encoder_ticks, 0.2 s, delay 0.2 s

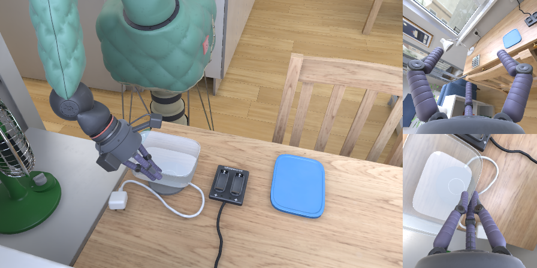R joints 86 7 46 93 65 37 -25, 195 -555 59, 56 9 -82, 72 -55 43, 8. L joints 10 18 29 102 84 66 5, 525 20 361, 29 -95 -7, -89 -24 -38, 102. Torso joints 255. Camera 417 -962 631, -19 69 -70, 96 27 0
3031,2130,2576,3100,2789,2471,1758,8,2164,2252,2376,3213,3007,2801,2106,102,255

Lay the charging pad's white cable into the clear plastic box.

3031,2115,2569,3115,2779,2475,1771,0,2165,2252,2376,3213,3007,2801,2106,102,255
